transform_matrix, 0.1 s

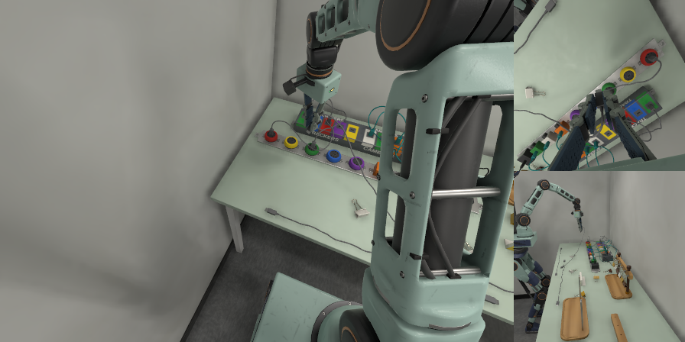R 548 213 228, 11 -6 -99, 48 88 0, 15. Base. Camera -13 163 725, 53 22 -82, 38 -92 0
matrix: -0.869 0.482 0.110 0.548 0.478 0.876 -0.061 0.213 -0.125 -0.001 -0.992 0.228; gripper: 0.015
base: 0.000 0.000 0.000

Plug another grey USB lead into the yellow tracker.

matrix: -0.896 0.379 0.230 0.570 0.369 0.925 -0.088 0.240 -0.246 0.006 -0.969 0.206; gripper: 0.000
